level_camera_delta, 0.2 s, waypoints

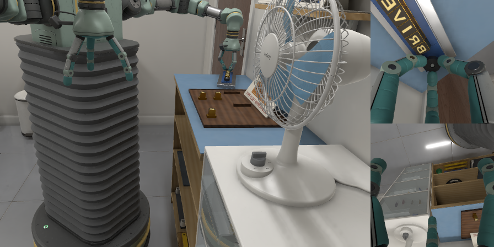R -209 192 705, 0 100 0, 56 0 83, 142, tips 0 -82 147, 71 41 147, -71 41 147. L 241 336 1473, 0 100 0, -99 0 17, 22, tips 0 18 146, 16 -9 146, -17 -10 146. Base. Camera 391, 2 41 91, 100 -5 0

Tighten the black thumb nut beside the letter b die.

R500500500 L501501500500504500484t500494497i493504497m508504497 B500500500
